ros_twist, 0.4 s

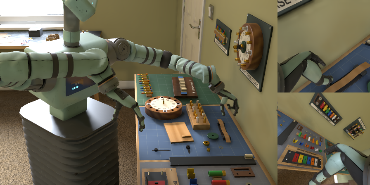R 468 -148 276, 1 0 -100, 99 17 1, 81, tips 13 -10 103, 18 89 104, 3 90 105. L 554 451 77, 19 -24 -95, -79 -61 0, 22, tips 13 -15 104, 13 -63 105, 5 -36 62. Base. Camera 1002 -752 753, -57 70 -42, 78 63 -1

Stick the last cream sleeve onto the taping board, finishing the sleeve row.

right_twist: {linear: {x: 0.000, y: -0.001, z: 0.000}, angular: {x: 0.00, y: 0.00, z: 0.00}}
right_gripper: {position: 0.081}
right_thumb: {thumb_x: 0.000, thumb_y: 0.000, thumb_z: 0.000}
right_index: {index_x: 0.000, index_y: 0.000, index_z: 0.000}
right_middle: {middle_x: 0.000, middle_y: 0.000, middle_z: 0.000}
left_twist: {linear: {x: 0.194, y: -0.202, z: 0.000}, angular: {x: 0.00, y: 0.00, z: 0.00}}
left_gripper: {position: 0.022}
left_thumb: {thumb_x: 0.000, thumb_y: 0.000, thumb_z: 0.000}
left_index: {index_x: 0.000, index_y: 0.000, index_z: 0.000}
left_middle: {middle_x: 0.000, middle_y: 0.000, middle_z: 0.000}
cmd_vel: {linear: {x: 0.000, y: 0.000}, angular: {z: 0.000}}
